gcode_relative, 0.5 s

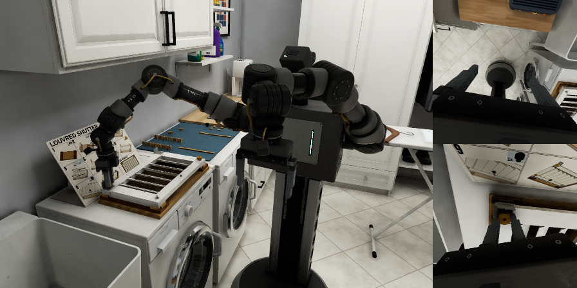R 454 -655 87, 0 0 -100, -90 -43 0, 23. L 606 60 336, 0 0 -100, 0 -100 0, 110. Base. Camera 1215 261 692, -82 -44 -37, -48 88 0

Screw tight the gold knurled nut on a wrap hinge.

T1 G91 G1 X2.1 Y-0.3 Z0.8 A-0.2 B0.2 C-60.0 S37.3
